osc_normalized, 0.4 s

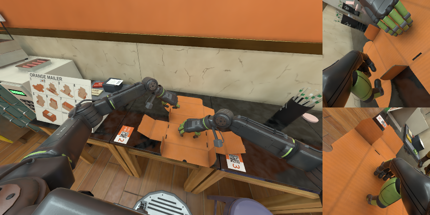R 449 -54 18, 15 2 -99, -2 100 2, 52, tips 15 13 124, 21 81 125, 4 80 125, -12 81 122, -27 83 109. L 585 74 79, 37 0 -93, 0 100 0, 10, tips 17 -29 107, 18 -65 108, 6 -44 74, -10 -40 66, -21 -39 59. Base. Camera 100 19 549, 70 17 -70, 23 -97 0

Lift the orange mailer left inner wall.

[0.000, 0.000, 0.000, 0.000, 0.000, 0.000, -0.12, 0.000, 0.000, 0.000, 0.000, 0.000, 0.000, 0.000, 0.000, 0.000, 0.000, 0.000, 0.000, 0.000, 0.000, 0.000, 0.019, -0.002, -0.241, 0.004, -0.010, 0.000, 0.94, -0.002, -0.029, -0.003, 0.000, 0.031, 0.003, 0.000, 0.000, 0.000, 0.000, 0.000, 0.000, 0.000, 0.000, 0.000, 0.000, 0.000, 0.000]
